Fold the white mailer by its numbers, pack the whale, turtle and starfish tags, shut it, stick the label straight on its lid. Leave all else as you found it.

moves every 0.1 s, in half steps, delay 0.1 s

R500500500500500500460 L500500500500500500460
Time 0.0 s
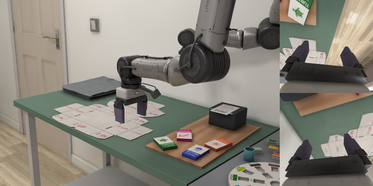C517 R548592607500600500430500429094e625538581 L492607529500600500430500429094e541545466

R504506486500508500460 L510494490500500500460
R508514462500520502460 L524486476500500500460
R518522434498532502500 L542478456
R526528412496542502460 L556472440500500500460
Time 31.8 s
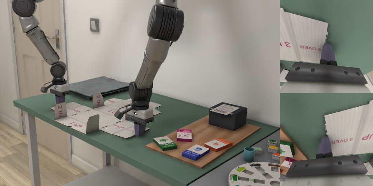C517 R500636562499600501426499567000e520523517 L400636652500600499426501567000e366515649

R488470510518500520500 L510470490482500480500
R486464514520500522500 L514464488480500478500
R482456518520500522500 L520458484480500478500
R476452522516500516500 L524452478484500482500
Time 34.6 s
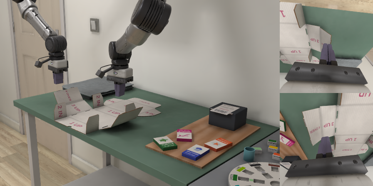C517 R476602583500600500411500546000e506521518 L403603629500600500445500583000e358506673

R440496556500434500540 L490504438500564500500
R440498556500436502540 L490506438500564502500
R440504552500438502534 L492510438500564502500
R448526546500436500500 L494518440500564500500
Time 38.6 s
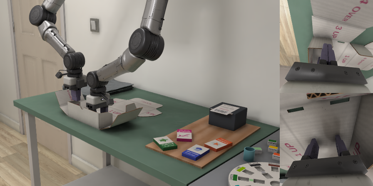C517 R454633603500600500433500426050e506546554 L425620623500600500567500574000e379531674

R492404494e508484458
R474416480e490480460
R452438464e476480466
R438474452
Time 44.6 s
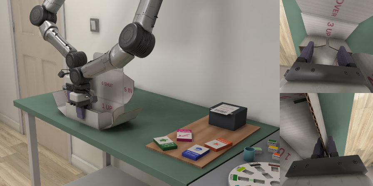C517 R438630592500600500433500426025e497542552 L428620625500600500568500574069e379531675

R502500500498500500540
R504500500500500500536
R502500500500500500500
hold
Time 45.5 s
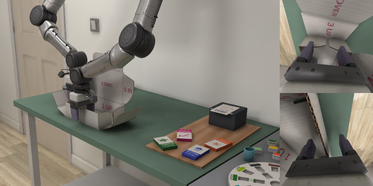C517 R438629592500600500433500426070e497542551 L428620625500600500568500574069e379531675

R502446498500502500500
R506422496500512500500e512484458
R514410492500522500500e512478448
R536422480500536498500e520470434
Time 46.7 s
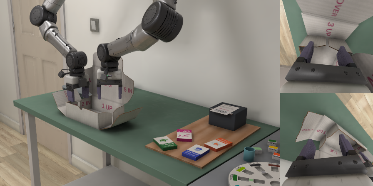C517 R474603573500600499400500502070e519520515 L428620625500600500568500574069e379531676

R590502454502552500500e560454462
R592504454500552498500e556452466
R588508454500552498500e550456472
R576532464500552500500
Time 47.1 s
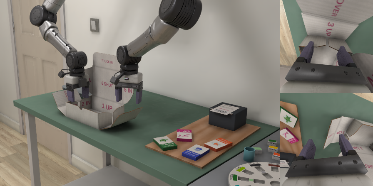C517 R493604563500600500408500540070e532511508 L428620625500600500568500574069e379531676

R556556474500550500500
R530564488500540500500
R506556502500528500500
R484526520500516498500
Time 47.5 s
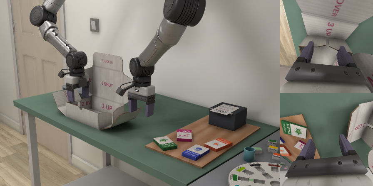C517 R500616559499600500425499566070e530513509 L428620625500600500568500574069e379531676

R468494532
R456474538
R452470546
R448470550e460516516
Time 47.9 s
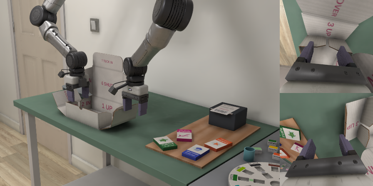C517 R492613567500600500426500568070e521515511 L428620625500600500568500574069e379531676

R446474554
R446484554
R446492554
R450500550
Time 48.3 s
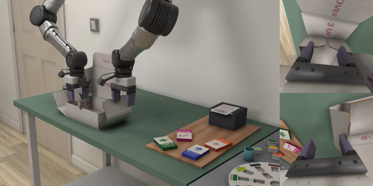C517 R480608578500600500426500567070e510520516 L428620625500600500568500574069e379531676

R452510546
R458522540
R466532534
R478540524e484528536
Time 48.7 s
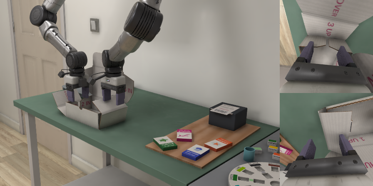C517 R470613587500600500426500567070e500525523 L428620625500600500568500574069e380531676

R488546516500500500460
R496550508500500500460
R500550504500500500460
R504548500
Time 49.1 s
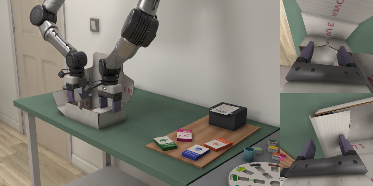C517 R468623589500600500426500567070e499530530 L428620625500600500568500574069e380531676

R508544496
R510534492498500500460
R510520492498500500460
R508510494500500500462
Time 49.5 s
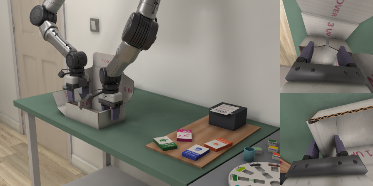C517 R469630589499600500426499567036e500532533 L428620625500600500568500574069e380531675

hold
hold
hold
R506498496
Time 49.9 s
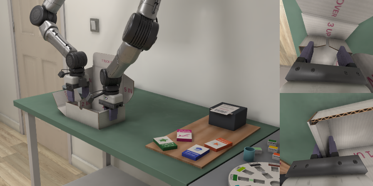C517 R469630588499600501426499567009e500532532 L428620625500600500568500574069e379531676

R500498502
R500496502
hold
R500496502
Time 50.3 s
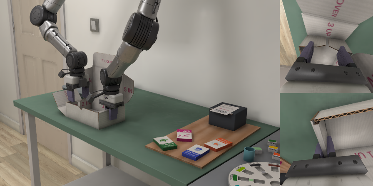C517 R469630588500600500426500567009e500532532 L428620625500600500568500574069e380531676

R500500502 L504514506
R500510502
R500522502
R500532502
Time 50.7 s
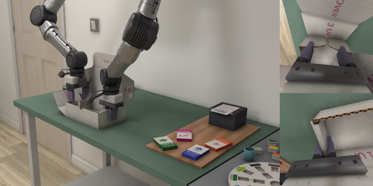C517 R469630588500600500426500567009e499532533 L428620625500600500568500574069e380531676

R500542502
R500544502
R500540502
R502532502
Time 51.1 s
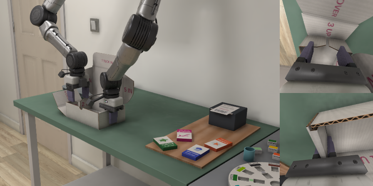C517 R469634588500600500426500567009e499534535 L428620625500600500568500574069e380531676

hold
hold
hold
R502524504 L502494506
R502518504 L498472504502496500500
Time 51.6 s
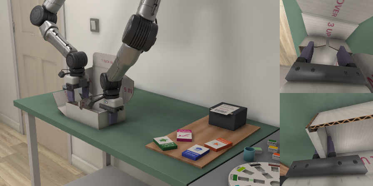C517 R469634588500600500426500567009e499534535 L428620625500600500568500574069e379531676

R502514504 L492444504500484500500
R502510504e508506506 L484430506500468500500
R502508504 L472440520500456500500
L460456534500446500500
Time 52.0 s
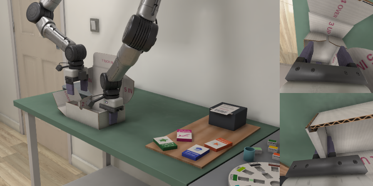C517 R469634588500600500426500567009e500534535 L426608626500600500555500584070e371524677

L450476548502442500500e458446528
L448492554502442500500
L448500558500442500500
L446500556500442500500
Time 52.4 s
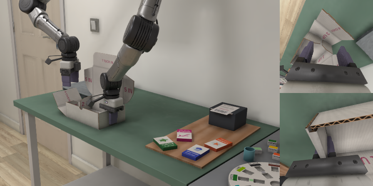C517 R469634588500600500426500567009e500534535 L415604636500600500515500599070e363512683

L446500556500442500500
L448502556500442500500
L448508556500442500500
L452518552502442500500
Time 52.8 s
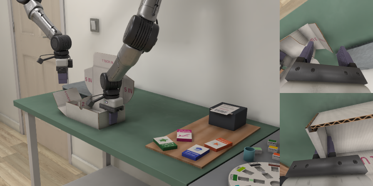C517 R469634588500600500426500567009e500534535 L404604647500600500471500596070e358502688

L466538540502444500500
R502508502 L480556524500444500500e502516478
L494556508500452500500
L504544500500466500500
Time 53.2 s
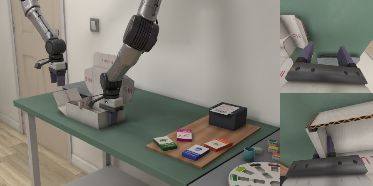C517 R469634588500600500426500567009e500534535 L397613654500600500435500576070e358503685

L518518482500482500500
L532492472
L544474460
L550470454
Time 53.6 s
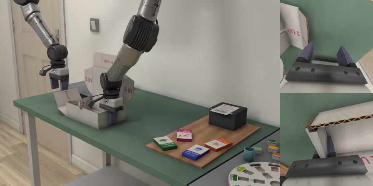C517 R469634588500600500426500567009e500534535 L402615650500600500426500567069e359506678

L554472450
L554476450e510522462
L556482450
L558490450
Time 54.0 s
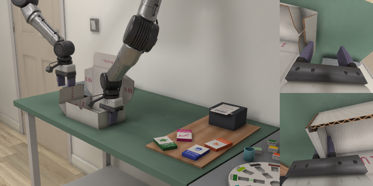C517 R469634588500600500426500567009e500534535 L413609639500600500426500567069e360511670

L554502452
L550512456
L544522460
L538530466
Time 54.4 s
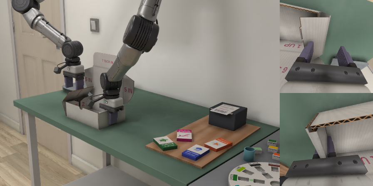C517 R469634588500600500426500567009e500534535 L425610629500600500426500568070e366518658

L524540478e532534478
L514548488500500500460
L506550494500500500460
L504550498500500500460
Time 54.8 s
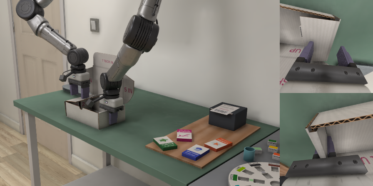C517 R469634588500600500426500567009e500534535 L430619624500600500426500568070e372524654

L498548504
L494542508
L490532510502500502460
L492520508500500502460
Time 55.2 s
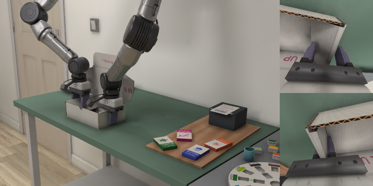C517 R469634588500600500426500567009e500534535 L430628624500600500426500568049e376528654

L494510506500500500463
hold
hold
hold
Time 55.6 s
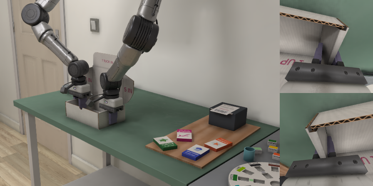C517 R469634588500600500426500567009e500534535 L430630624501600499426502567022e376528654

hold
L494500506
L496498506
L496498504
